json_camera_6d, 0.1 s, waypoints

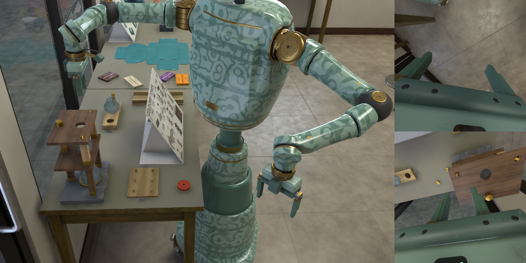R -421 -154 1332, -4 81 58, 4 58 -81, 42. L 243 220 1130, -3 82 58, 74 40 -53, 110. Base. Camera 1051, 3 -82 -58
{"right": {"position": [-0.421, -0.154, 1.332], "rotation": [0.998, 0.008, 0.059, 0.044, 0.580, -0.814], "gripper": 0.042}, "left": {"position": [0.243, 0.220, 1.130], "rotation": [0.668, -0.416, 0.618, 0.744, 0.402, -0.534], "gripper": 0.110}, "base": [0.000, 0.000, 0.000]}

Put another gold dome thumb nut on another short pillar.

{"right": {"position": [-0.431, -0.180, 1.372], "rotation": [0.936, -0.180, 0.303, 0.351, 0.551, -0.757], "gripper": 0.042}, "left": {"position": [0.244, 0.220, 1.130], "rotation": [0.668, -0.416, 0.618, 0.744, 0.402, -0.534], "gripper": 0.110}, "base": [0.000, 0.000, 0.001]}
